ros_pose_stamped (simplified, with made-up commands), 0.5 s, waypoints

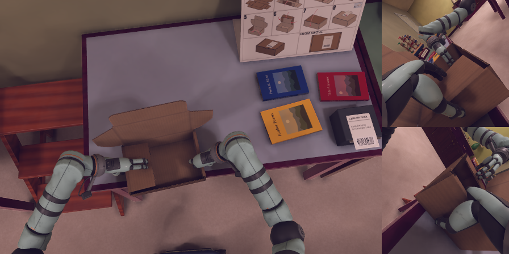R 530 -82 18, 14 10 -98, -16 98 8, 3, tips 13 29 103, 18 45 105, 3 45 105. L 511 127 81, 4 -28 -96, -16 95 -28, 71, tips 13 2 104, 17 -81 105, 3 -81 105. Base. Camera 310 -72 1084, 31 1 -95, -6 -100 -3
right_pose: {position: {x: 0.5296, y: -0.0821, z: 0.0175}, orientation: {x: -0.079, y: 0.993, z: 0.045, w: 0.074}}
right_gripper: {position: 0.0032}
right_thumb: {thumb_x: 0.0131, thumb_y: 0.0291, thumb_z: 0.1033}
right_index: {index_x: 0.0178, index_y: 0.0447, index_z: 0.1046}
right_middle: {middle_x: 0.0030, middle_y: 0.0453, middle_z: 0.1048}
left_pose: {position: {x: 0.5113, y: 0.1272, z: 0.0811}, orientation: {x: -0.081, y: 0.986, z: -0.142, w: 0.011}}
left_gripper: {position: 0.0705}
left_thumb: {thumb_x: 0.0126, thumb_y: 0.0021, thumb_z: 0.1042}
left_index: {index_x: 0.0174, index_y: -0.0809, index_z: 0.1049}
left_middle: {middle_x: 0.0033, middle_y: -0.0812, middle_z: 0.1047}
base: {forward: 0.0000, left: 0.0000, turn_left: 0.000}

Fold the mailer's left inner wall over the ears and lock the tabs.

right_pose: {position: {x: 0.5298, y: -0.0826, z: 0.0159}, orientation: {x: -0.080, y: 0.993, z: 0.049, w: 0.074}}
right_gripper: {position: 0.0000}
right_thumb: {thumb_x: 0.0167, thumb_y: 0.0586, thumb_z: 0.0878}
right_index: {index_x: 0.0160, index_y: 0.0255, index_z: 0.0944}
right_middle: {middle_x: 0.0039, middle_y: 0.0363, middle_z: 0.1003}
left_pose: {position: {x: 0.5123, y: 0.1271, z: 0.0670}, orientation: {x: -0.074, y: 0.991, z: -0.109, w: 0.021}}
left_gripper: {position: 0.0604}
left_thumb: {thumb_x: 0.0126, thumb_y: -0.0039, thumb_z: 0.1042}
left_index: {index_x: 0.0173, index_y: -0.0739, index_z: 0.1049}
left_middle: {middle_x: 0.0034, middle_y: -0.0778, middle_z: 0.1055}
base: {forward: 0.0000, left: -0.0001, turn_left: 0.000}
